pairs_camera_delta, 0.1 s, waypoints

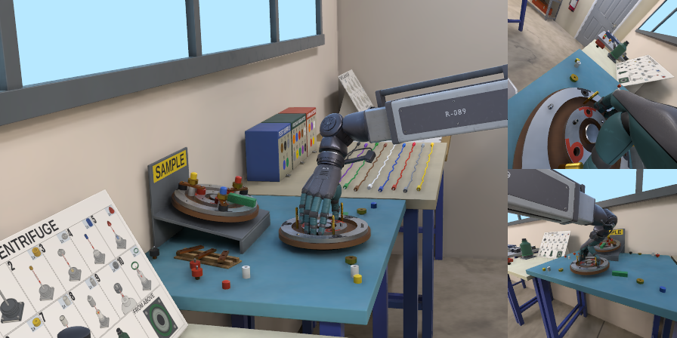R 169 128 1646, 1 98 22, -42 20 -88, 93, tips 14 -16 118, 21 107 118, 4 108 121, -13 104 119, -28 99 100. Base. Camera 1369, -4 -98 -21

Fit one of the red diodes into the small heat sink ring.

position x=+0 y=+0 z=+0 thumb thumb_x=+1 thumb_y=+1 thumb_z=+1 index index_x=+0 index_y=+1 index_z=-2 middle middle_x=+0 middle_y=+1 middle_z=-1 ring ring_x=+0 ring_y=+4 ring_z=-1 little little_x=+0 little_y=+4 little_z=-2
